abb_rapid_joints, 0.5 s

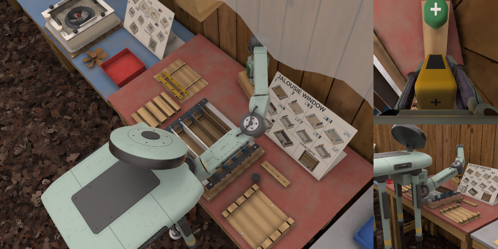R joints 17 110 -79 60 -77 109 -24, 815 162 161, 0 0 -100, 95 -32 0, 41. Torso joints 585. Base. Camera 0 -564 1520, 25 47 -85, 77 -63 -12
MoveAbsJ [16.6,110.1,-79.2,59.6,-77.5,108.7,-24.3], vmax, fine, tool0;
g_MoveTo 41.4;
Set_torso [584.5];
Set_base [0.0,0.0,0.0];

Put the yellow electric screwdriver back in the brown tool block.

MoveAbsJ [16.7,109.7,-79.4,60.0,-77.6,108.2,-24.1], vmax, fine, tool0;
g_MoveTo 61.6;
Set_base [-0.1,-0.1,0.0];
